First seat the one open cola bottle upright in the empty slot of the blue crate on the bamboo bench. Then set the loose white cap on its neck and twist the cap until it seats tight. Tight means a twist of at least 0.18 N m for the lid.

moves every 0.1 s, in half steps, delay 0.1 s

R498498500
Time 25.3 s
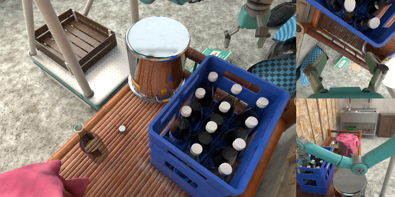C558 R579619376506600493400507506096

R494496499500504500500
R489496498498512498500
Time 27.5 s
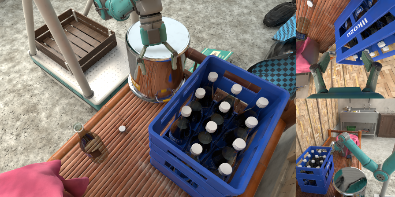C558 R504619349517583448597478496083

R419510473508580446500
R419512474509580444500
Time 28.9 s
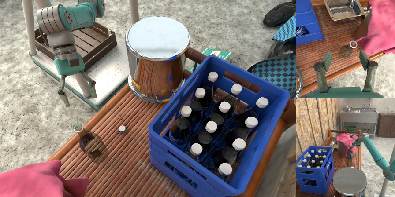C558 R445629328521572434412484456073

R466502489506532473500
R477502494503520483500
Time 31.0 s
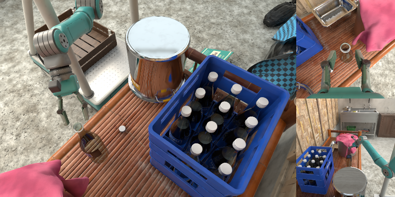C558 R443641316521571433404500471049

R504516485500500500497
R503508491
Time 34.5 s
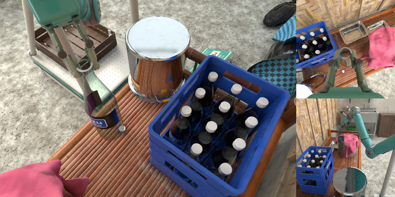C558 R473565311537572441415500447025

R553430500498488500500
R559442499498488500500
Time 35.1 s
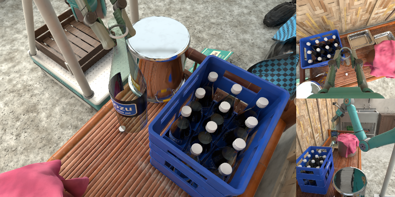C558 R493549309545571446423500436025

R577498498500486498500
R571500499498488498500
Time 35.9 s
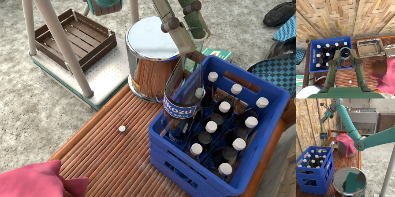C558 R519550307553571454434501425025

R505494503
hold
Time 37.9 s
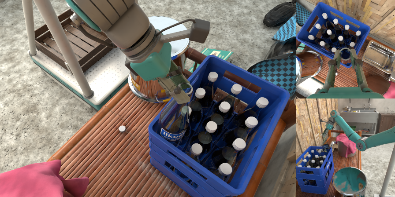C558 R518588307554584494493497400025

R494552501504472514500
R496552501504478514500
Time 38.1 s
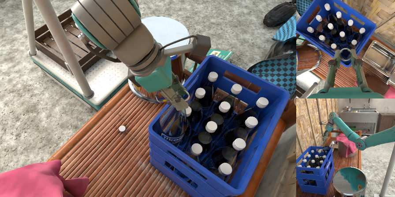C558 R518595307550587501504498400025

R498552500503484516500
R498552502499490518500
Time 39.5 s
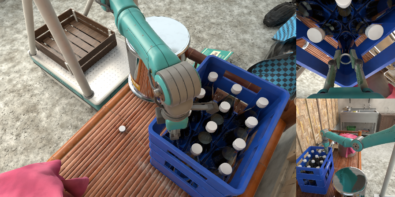C558 R518639307507600501512500401025

R498520502501500494500
R498514502501500496500
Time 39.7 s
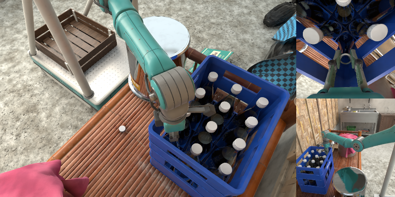C558 R518642307509600501512500401025

R498504500
hold
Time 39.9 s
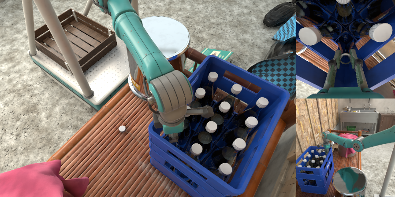C558 R518643307510599501512500401025

hold
R501500504500500498513
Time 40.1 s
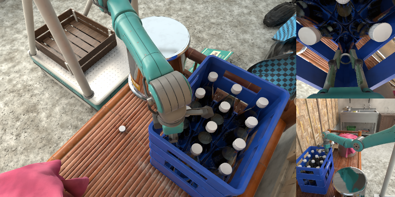C558 R518643307510599501512500401025

hold
R498500502
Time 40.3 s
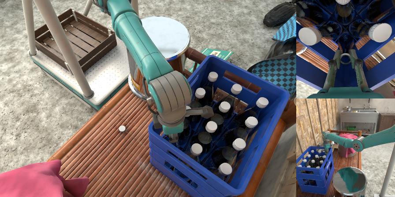C558 R518643307511599501512500401025

hold
hold
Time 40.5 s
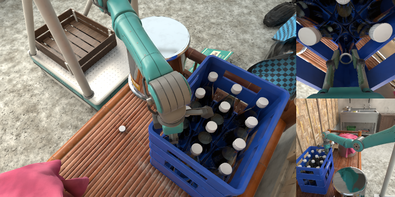C558 R518643307511599501512500401038

hold
R498496502
R498488502
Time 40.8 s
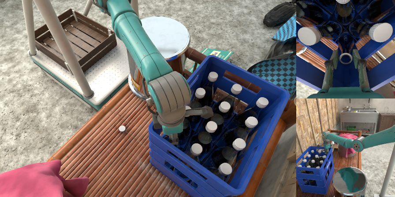C558 R518643307511599501512500401038

R498478502498500502500
R498462502496500503500
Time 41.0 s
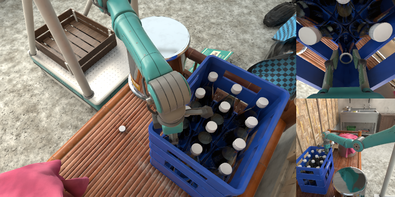C558 R518641307510599501512500401038

R500448502496500501500
R498432502494500501500
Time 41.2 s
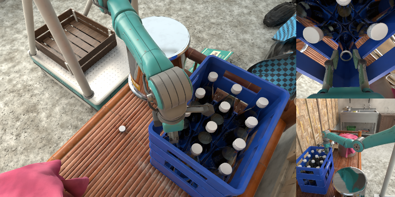C558 R518638307510599500513498401038

R494424503492498501503
R485428508488490502500
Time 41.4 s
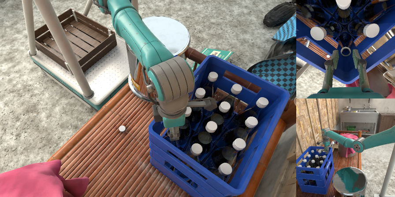C558 R518630307510599497513496401038

R474442516482482501506
R462458526476472500500
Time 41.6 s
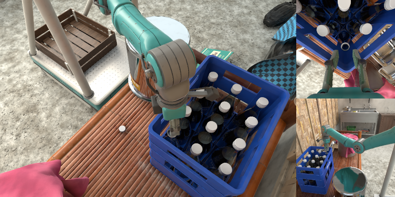C558 R516623308510599492518490402044

R451472534470464501506
R440484540464456504500
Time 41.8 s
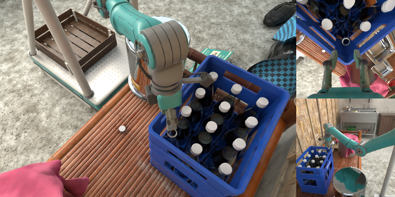C558 R511619311511598483529480406046

R432496545461452508503
R430510546461450512500
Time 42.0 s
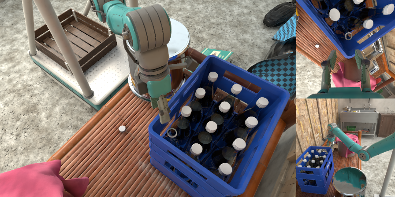C558 R504617315514595471545468416052

R432524545466448516500
R436542543475448522500
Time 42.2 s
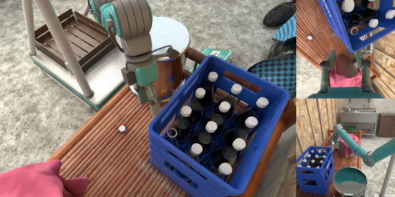C558 R497619320516591461561460432053

R440560540482448527500
R445578539489446530500
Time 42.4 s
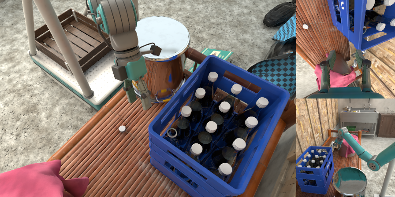C558 R489626326516588456580462453053

R447592539495444531500
R451598536499444533500
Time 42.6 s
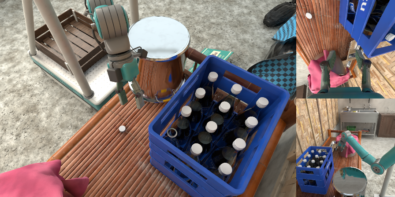C558 R484634329515589456589469468053

R455600534501444532503
R460602529507446529500
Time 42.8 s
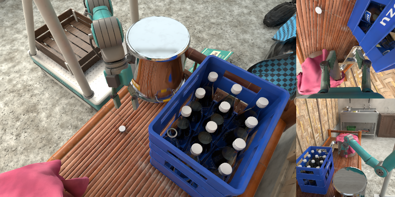C558 R479645332513590459597481488053

R468606525513446528504
R473610523518448525500
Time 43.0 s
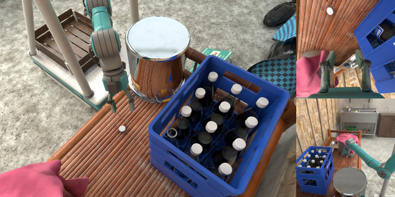C558 R475657335511593465599491508053

R479614518524448523505
R482612515526448520500
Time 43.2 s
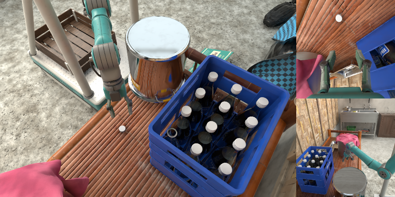C558 R472670338508596474596499527058

R484608515525452516500
R486594514522458513500
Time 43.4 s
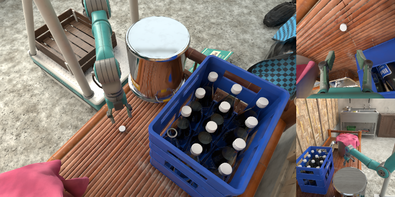C558 R471683339505599485589502546058

R490574512520464509500
R493550507513476506500
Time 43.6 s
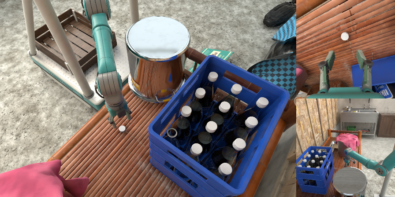C558 R469693340502600494581502559058

R495530505509486503500
R497512505
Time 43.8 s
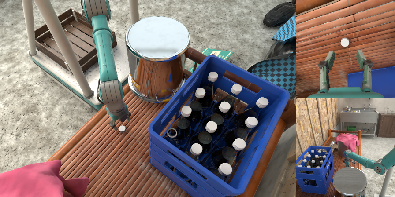C558 R469698341501600499576500565058

hold
R500496500500500500500
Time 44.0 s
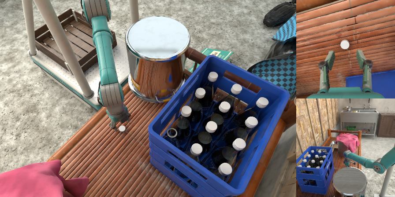C558 R468699341501600500575499567058

hold
hold
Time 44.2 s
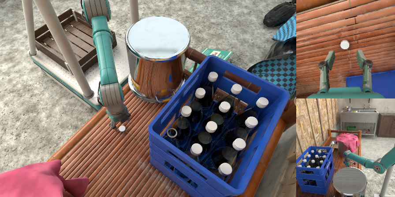C558 R469699341500600500575499567058

R498508500
R498520500500500500494
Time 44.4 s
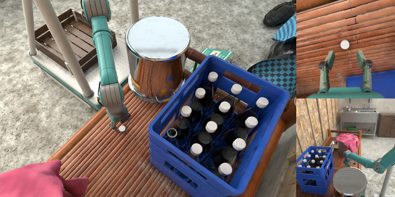C558 R469699341500600500575499567058

R498532500
R498540500498500500488
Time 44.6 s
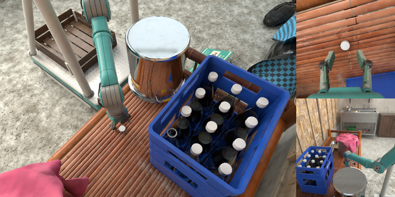C558 R468702341500600501575499567058

R498542500
R498536502498500500489
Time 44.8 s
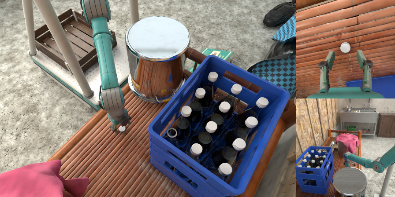C558 R468708341500600500575500567049

R500522500
R500512500
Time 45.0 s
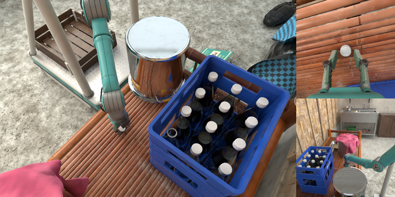C558 R468712341500600500575500567044

hold
hold
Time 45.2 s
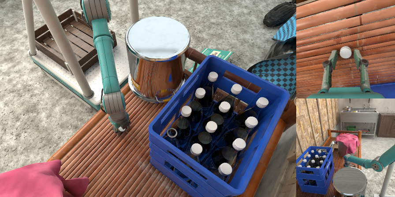C558 R468713341500600500575500567044

R500498502500500500481
hold
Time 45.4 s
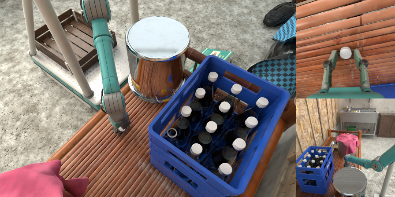C558 R468713341500600500575500567042

hold
R498496500
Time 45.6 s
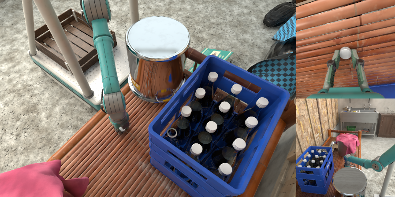C558 R468713341500600500575500567029

hold
R500498502500500500495
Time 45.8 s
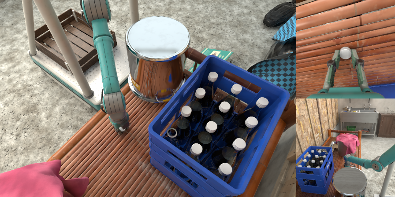C558 R468713341500600500575500567029

R500498502
hold
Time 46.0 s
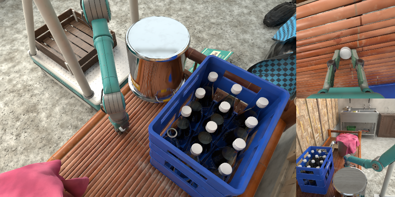C558 R468713341500600500575500567029

hold
hold
R500488500
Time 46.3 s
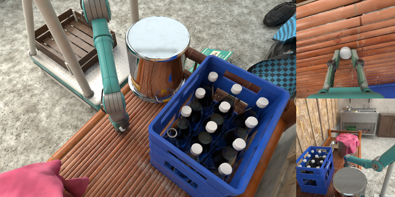C558 R468713341500600500575500567029

R500476500498498500500
R502458500496490499500
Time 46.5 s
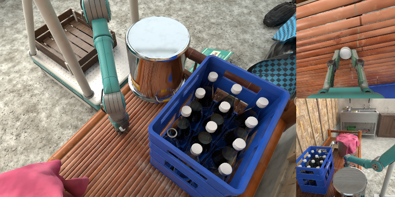C558 R468711341500600500574500567029

R504438499493480497500
R506418497488468498500
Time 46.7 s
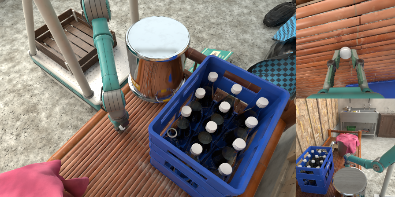C558 R469706341501600497571501571029

R509402494482458499500
R511394494478448502500
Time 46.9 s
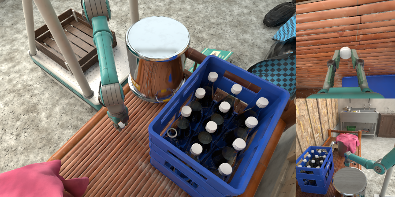C558 R470694340503599490557507582029

R513390492474440502500
R515390492472438504500
